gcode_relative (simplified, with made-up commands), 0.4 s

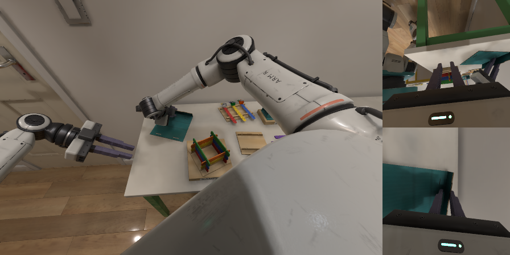R 617 -273 26, 47 -56 -69, 43 -54 73, 22. L 479 0 61, -41 -67 -62, 85 -52 0, 26. Base. Head -35 48. Camera 133 -45 487, 55 -39 -74, -58 -82 0

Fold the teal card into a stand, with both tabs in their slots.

T1 G91 G1 X7.6 Y-7.7 Z26.0 A11.9 B9.4 C0.9 S65.6
